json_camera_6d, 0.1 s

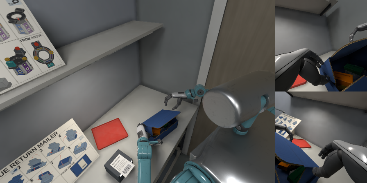R 225 102 1031, -43 82 37, -84 -52 16, 41, tips 15 19 124, 21 75 126, 4 75 125. L 57 248 934, 35 21 91, 53 76 -38, 40, tips 16 -19 125, 21 -76 125, 4 -73 125. Base. Camera 881, -6 -79 -61
{"right": {"position": [0.225, 0.102, 1.031], "rotation": [-0.325, 0.245, -0.913, -0.841, -0.517, 0.161], "gripper": 0.041, "thumb": [0.015, 0.019, 0.124], "index": [0.021, 0.075, 0.126], "middle": [0.004, 0.075, 0.125]}, "left": {"position": [0.057, 0.248, 0.934], "rotation": [0.772, -0.617, -0.153, 0.530, 0.757, -0.381], "gripper": 0.040, "thumb": [0.016, -0.019, 0.125], "index": [0.021, -0.076, 0.125], "middle": [0.004, -0.073, 0.125]}, "base": [0.000, 0.000, 0.000]}

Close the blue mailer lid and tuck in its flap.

{"right": {"position": [0.213, 0.084, 1.015], "rotation": [-0.328, 0.368, -0.870, -0.885, -0.443, 0.146], "gripper": 0.042, "thumb": [0.016, 0.019, 0.124], "index": [0.020, 0.075, 0.125], "middle": [0.004, 0.076, 0.125]}, "left": {"position": [0.052, 0.253, 0.930], "rotation": [0.670, -0.735, -0.105, 0.649, 0.649, -0.397], "gripper": 0.041, "thumb": [0.015, -0.019, 0.125], "index": [0.021, -0.075, 0.125], "middle": [0.004, -0.075, 0.125]}, "base": [0.000, 0.000, 0.000]}
